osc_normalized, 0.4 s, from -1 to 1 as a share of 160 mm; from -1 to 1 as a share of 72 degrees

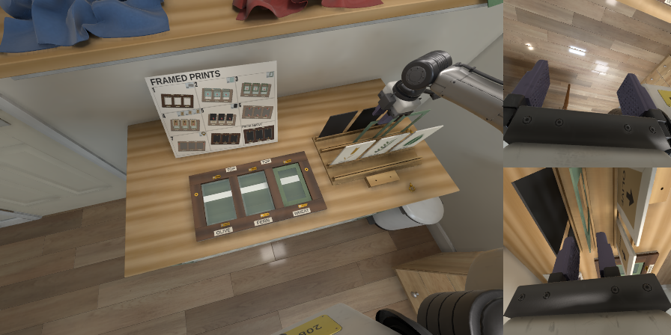R 460 -567 1006, 0 0 -100, -99 11 0, 26. L 220 380 1282, 0 0 -100, 0 -100 0, 94. Base. Head -20 66. Camera 216 -20 1521, 38 -14 -91, -34 -94 0

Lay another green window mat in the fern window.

[0.001, -0.001, -0.117, 0.000, 0.000, 0.000, 0.44, 0.000, 0.000, 0.000, 0.000, 0.000, 0.000, -1.00, 0.000, 0.000, 0.000, 0.000, 0.000]
